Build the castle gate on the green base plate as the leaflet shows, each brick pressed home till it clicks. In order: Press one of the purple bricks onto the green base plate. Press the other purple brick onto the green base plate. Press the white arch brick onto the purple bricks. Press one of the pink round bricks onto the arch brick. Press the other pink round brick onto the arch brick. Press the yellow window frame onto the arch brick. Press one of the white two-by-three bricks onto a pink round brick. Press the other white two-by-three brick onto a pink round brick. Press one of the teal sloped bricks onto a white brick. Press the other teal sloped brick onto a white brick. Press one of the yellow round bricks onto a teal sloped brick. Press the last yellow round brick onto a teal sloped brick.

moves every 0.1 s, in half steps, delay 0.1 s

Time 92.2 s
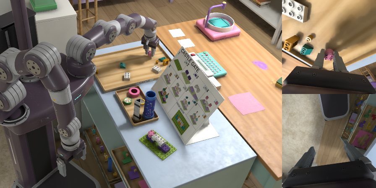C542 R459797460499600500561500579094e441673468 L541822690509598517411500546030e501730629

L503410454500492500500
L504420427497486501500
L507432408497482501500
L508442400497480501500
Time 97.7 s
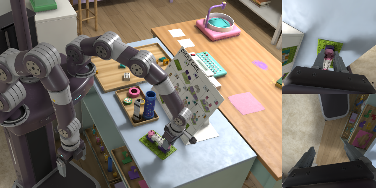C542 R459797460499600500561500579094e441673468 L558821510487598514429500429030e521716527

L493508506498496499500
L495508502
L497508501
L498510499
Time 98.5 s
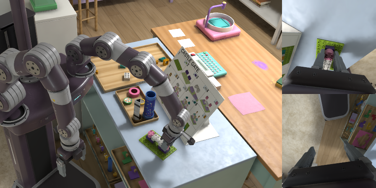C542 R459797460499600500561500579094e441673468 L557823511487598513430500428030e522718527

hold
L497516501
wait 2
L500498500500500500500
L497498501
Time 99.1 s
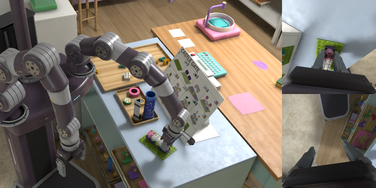C542 R459797460499600500561500579094e441673468 L557823511487598513430500428030e522718527

hold
L497498501500500500518
hold
hold
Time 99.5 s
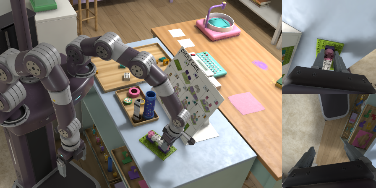C542 R459797460499600500561500579094e441673468 L557824511486598513430500428048e522718527

hold
hold
hold
L497474501
L497448501
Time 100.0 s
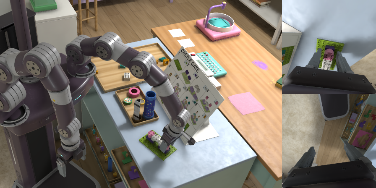C542 R459797460499600500561500579094e441673468 L557821511486598513430500428048e521716528

L498426506
L497410514500502500500
L498402529500508500500
L497406548502514501479
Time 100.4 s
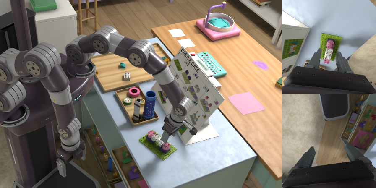C542 R459797460499600501561500579094e441673468 L557803514488598513429500430048e518701531

L497414565502520501500
L495424580501524503500
L494438590501526503500
L491450597502530501500
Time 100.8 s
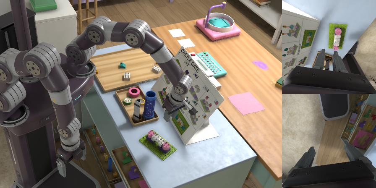C542 R459797460499600501561500579094e441673468 L557787530490598515418500443027e513686542

L489458603502530501500
L486464606504532501500
L483474607504532501500
L481480606504532501500
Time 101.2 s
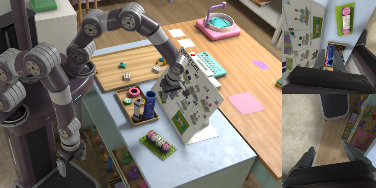C542 R459797460499600501561500579094e441673468 L554780553494598517407500464027e507677553

L480486608504532501500
L478490609504534501500
L477496607504534501500
L477500607504532501500
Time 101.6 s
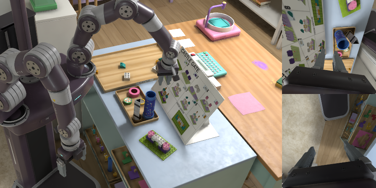C542 R459797460499600500561500579094e441673468 L550778576498598519401500488027e502672564

L478504609502532501500
L480506610503534499500
L480512610504534500500
L482514609504532500500
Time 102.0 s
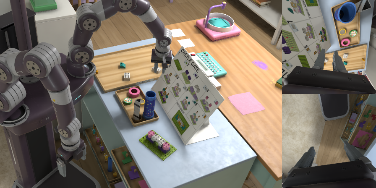C542 R459797460499600500561500579094e441673468 L546780600503598520401500513027e499672576

L487518608502532501500
L492522606503532499500
L496528606504532500500
L503530604504532500500
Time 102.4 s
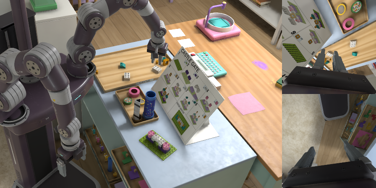C542 R459797460499600500561500579094e441673468 L545785622508598519407500537027e500676589

L510534602503532499500
L517538601503532499500
L523542597503530499500
L529544592503528499500
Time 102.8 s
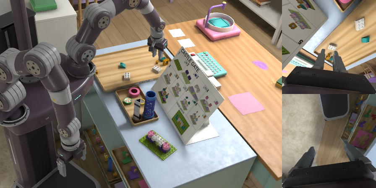C542 R459797460499600500561500579094e441673468 L549794644512598517418500557027e504688603

L534550590503530497500
L538554585503530497500
L542558580503528499500
L542560576503526499500
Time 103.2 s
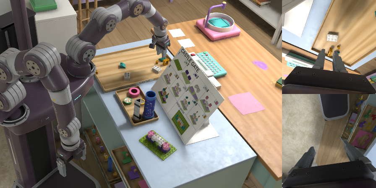C542 R459797460499600500561500579094e441673468 L558806663515598514432500574027e509707616

L535554560503520497500
L525542542503516497500
L516528525503510499500
L510516514503506499500
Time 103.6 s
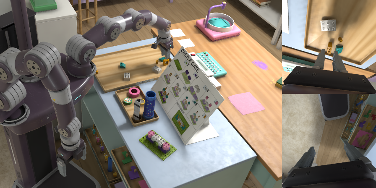C542 R459797460499600500561500579094e441673468 L564816673517598512442500581027e511728621

L503506508
hold
hold
hold
hold
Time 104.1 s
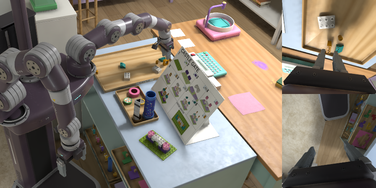C542 R459797460499600500561500579094e441673468 L564817674518598513443500582027e511730621

hold
L497498497
hold
hold
hold
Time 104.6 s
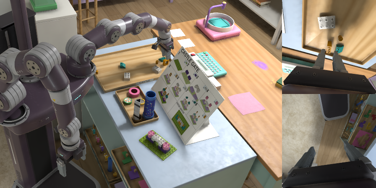C542 R459797460499600500561500579094e441673468 L564817674518598513443500582027e511730621

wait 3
L499512497500496500500
L499528497500494500500
L500534500
L500530500
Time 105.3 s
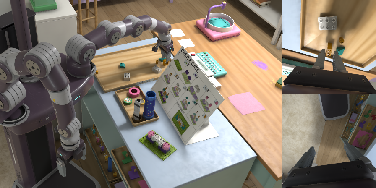C542 R459797460499600500561500579094e441673468 L565822674517598513441500581027e511736621

L498520499
L496510499
hold
L497500497
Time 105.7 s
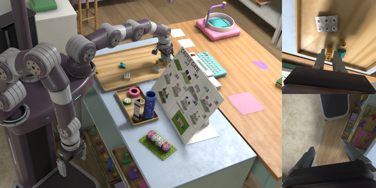C542 R459797460499600500561500579094e441673468 L565825674517598513441500581027e511739621

hold
L498498499500500500473
hold
hold
hold
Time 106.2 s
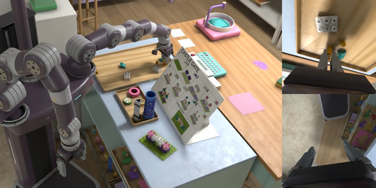C542 R459797460499600500561500579094e441673468 L565826674517598513441500581014e511740621

hold
hold
L497472497
L495446496
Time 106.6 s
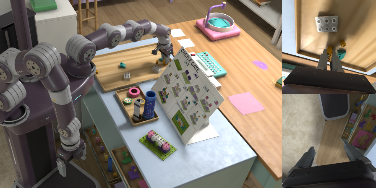C542 R459797460499600500561500579094e441673468 L565825673517598513441500581015e511737621

L487424489500502500500
L478410479498506499500
L471406459498514499500
L466414438497518501500
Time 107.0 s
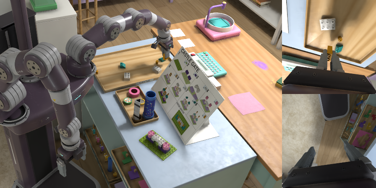C542 R459797460499600500561500579094e441673468 L562808670519597513444500583015e508713619

L465422423499520502500
L471430414499522502500
L473440406497526503500
L476446405497526503500
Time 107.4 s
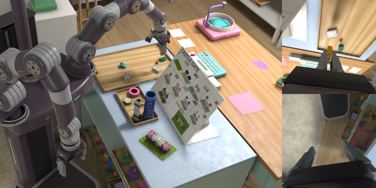C542 R459797460499600500561500579094e441673468 L555792653521597511457499590015e503690608

L478452400497526501500
L480456396497528501500
L482460395497528501500
L485464392497528501500
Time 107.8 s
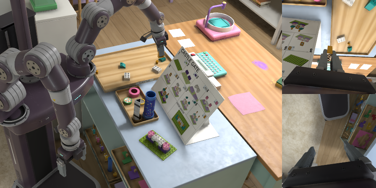C542 R459797460499600500561500579094e441673468 L551782632522597506476499597015e498677595

L488468391497528501500
L490472391497528501500
L491476389498530499500
L491480388498530499500
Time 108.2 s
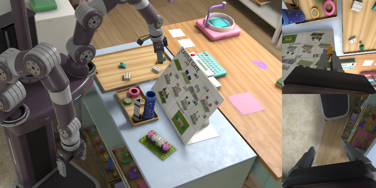C542 R459797460499600500561500579094e441673468 L549776608522597501497499600015e492669583

L493482388497530501500
L494486386497530501500
L495490385497530501500
L494494386497528501500
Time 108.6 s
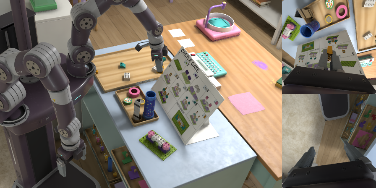C542 R459797460499600500561500579094e441673468 L547773584522598497519499598015e489665572

L496500387498528499500
L498506388498530499500
L496512385496530500500
L498520388496530500500
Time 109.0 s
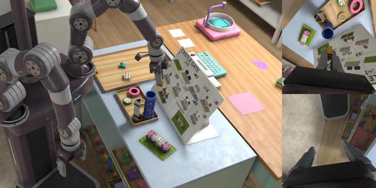C542 R459797460499600500561500579094e441673468 L547774560520598493540499592015e490665563

L498528392498528499500
L498536392498528499500
L498546399496526499500
L499560406496524499500
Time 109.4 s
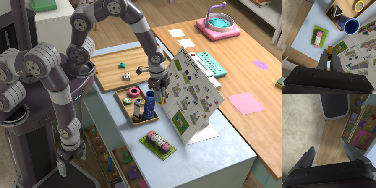C542 R459797460499600500561500579094e441673468 L547781537518598488558499582015e496670553

L498574420498520499500
L497584435498516499500
L498582454496512499500
L500574472496508499500
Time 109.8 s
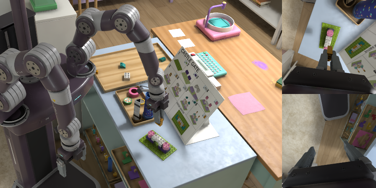C542 R459797460499600500561500579094e441673468 L546799521515598486568500573015e506684543

L499558485
L498542493
L499524497
L498512499
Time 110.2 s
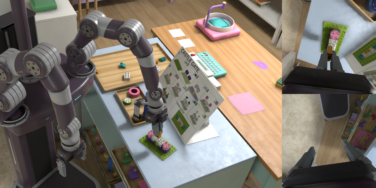C542 R459797460499600500561500579094e441673468 L546811518515598484570501571015e508692541

L497504501
hold
hold
hold
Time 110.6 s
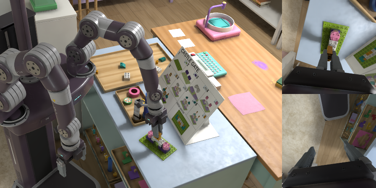C542 R459797460499600500561500579094e441673468 L546812518516597484570500571015e508693541

hold
L500500500
L499500502
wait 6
L500500500
L500504500500502500500
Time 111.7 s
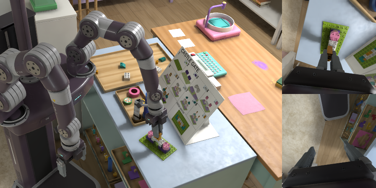C542 R459797460499600500561500579094e441673468 L546812519516597484570500571015e509693541

L502508501
L502508501
L500508500
L498510499
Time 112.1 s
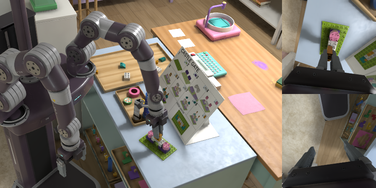C542 R459797460499600500561500579094e441673468 L547814518515598484571501571015e509696540

L497510501
L497512501
hold
L497510501
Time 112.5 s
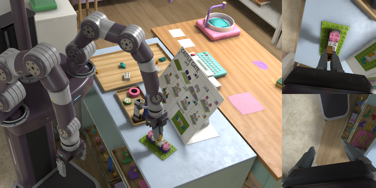C542 R459797460499600500561500579094e441673468 L547815518516597484571500571015e510697540

hold
hold
L497512501
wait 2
L499498502
L497498501
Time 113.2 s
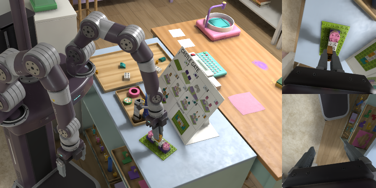C542 R459797460499600500561500579094e441673468 L547815519516597484571500571015e510697540

hold
L496498500500500500518
hold
hold
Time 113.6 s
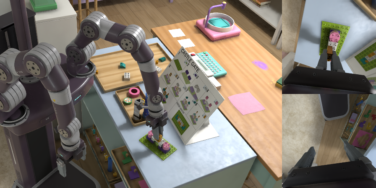C542 R459797460499600500561500579094e441673468 L547815518515597484571500571033e509696540

hold
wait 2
L497476501500500500517
L497450501
L496426505
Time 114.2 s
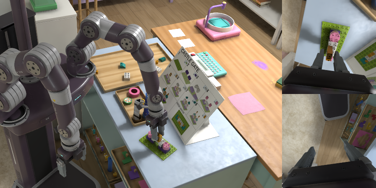C542 R459797460499600500561500579094e441673468 L547812518515598484571501571050e508692541

L495414513
L494410532
L491414552502498501500
L486426572
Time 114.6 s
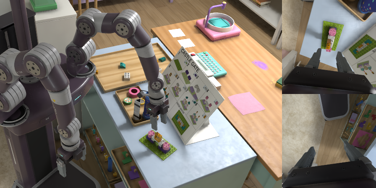C542 R459797460499600501561500579094e441673468 L546794523516597484570500571050e500677548

L484442586
L485454595
L484464599505498504500
L484474603507498505500
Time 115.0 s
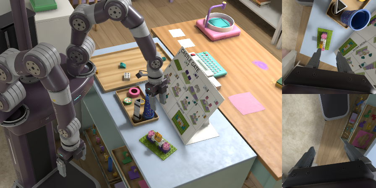C542 R459797460499600501561500579094e441673468 L544782542516597484570501572050e492669559

L486482606507498505500
L487490606506498507500
L489494607508498507500
L492500606509498505500
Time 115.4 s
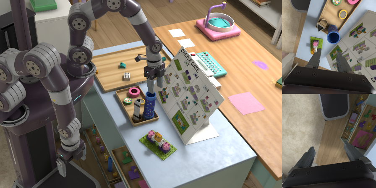C542 R459797460499600501561500579094e441673468 L541778565512598487569501572050e490668568

L494506607509498505500
L496510606507498505500
L501512605507498505500
L503518606509498505500
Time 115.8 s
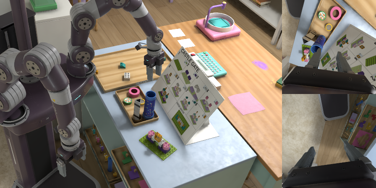C542 R459797460499600500561500579094e441673468 L541780587508599491568501573050e494671579

L503522604509498505500
L508526603507498505500
L509530602507498505500
L509534600507498505500
